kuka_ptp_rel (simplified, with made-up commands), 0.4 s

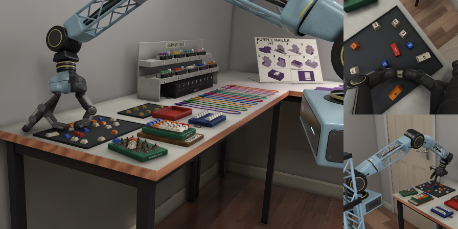R joints 23 62 17 65 -1 71 -47, 832 -125 5, -22 30 -93, 82 57 -1, 16, tips 0 -21 158, 30 124 157, 0 19 160, -30 127 155. Torso joints 454. Camera 286 900 340, 21 -95 -24, -97 -23 4

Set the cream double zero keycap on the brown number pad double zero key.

GRIP(9.6)
SET_thumb({thumb_x 0.0, thumb_y 1.5, thumb_z -0.3})
SET_middle({middle_x 0.0, middle_y -4.0, middle_z -0.1})
SET_ring({ring_x 0.0, ring_y -0.4, ring_z 0.3})
